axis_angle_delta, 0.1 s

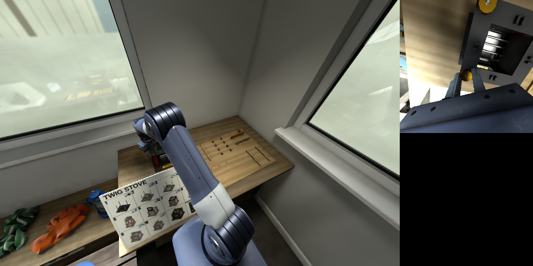R 602 158 162, 0 0 -100, 51 -86 0, 26. Base. Camera 17 119 813, 66 -31 -69, -43 -90 0

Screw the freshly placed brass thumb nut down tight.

position: 0.0 0.1 -0.1; rotation: 0.30 -0.04 -0.95 0.7; gripper: 0.0
base: 0.0 0.0 0.0
